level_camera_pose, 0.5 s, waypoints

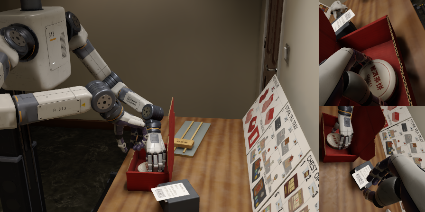R -106 512 1013, 0 100 0, 70 0 71, 16, tips 15 31 124, 21 62 125, 4 62 125, -12 63 122, -28 65 109. L -56 753 1305, -10 99 -2, -18 0 98, 93, tips 15 7 124, 21 -102 125, 4 -100 126, -13 -99 122, -27 -98 106. Base. Camera 786, -1 35 94, 100 2 0
R474628503500600500570500571016t500500500i500500500m500500500r500500500l500500500 L486688576490599498482500598093t500500500i500500500m500500500r500500500l500500500 B500500500

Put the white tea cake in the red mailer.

Ri500501500 L486688576490599498482500598096t500508497i500490495m500492498r500490498l499491494
